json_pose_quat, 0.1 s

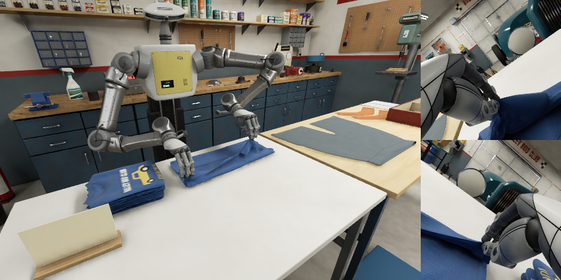R 616 -174 43, 50 -1 -86, 86 0 50, 0, tips 19 50 131, 24 64 136, 7 59 134, -11 57 131. L 567 172 89, 50 0 -87, -87 0 -50, 0, tips 19 -53 131, 24 -65 137, 6 -55 133, -11 -54 131. Base. Camera 1194 -411 450, -79 46 -41, 51 86 -3
{"right": {"position": [0.616, -0.174, 0.043], "rotation": [0.186, 0.685, 0.681, 0.181], "gripper": 0.000, "thumb": [0.019, 0.050, 0.131], "index": [0.024, 0.064, 0.136], "middle": [0.007, 0.059, 0.134], "ring": [-0.011, 0.057, 0.131]}, "left": {"position": [0.567, 0.172, 0.089], "rotation": [0.180, -0.683, 0.684, -0.183], "gripper": 0.000, "thumb": [0.019, -0.053, 0.131], "index": [0.024, -0.065, 0.137], "middle": [0.006, -0.055, 0.133], "ring": [-0.011, -0.054, 0.131]}, "base": [0.000, 0.000, 0.000]}

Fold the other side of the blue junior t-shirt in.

{"right": {"position": [0.623, -0.173, 0.045], "rotation": [0.186, 0.685, 0.681, 0.182], "thumb": [0.021, 0.070, 0.121], "index": [0.022, 0.046, 0.128], "middle": [0.006, 0.054, 0.132]}, "left": {"position": [0.590, 0.172, 0.096], "rotation": [0.181, -0.683, 0.684, -0.184], "thumb": [0.021, -0.071, 0.121], "index": [0.021, -0.042, 0.128], "middle": [0.006, -0.051, 0.131], "ring": [-0.012, -0.054, 0.131]}}
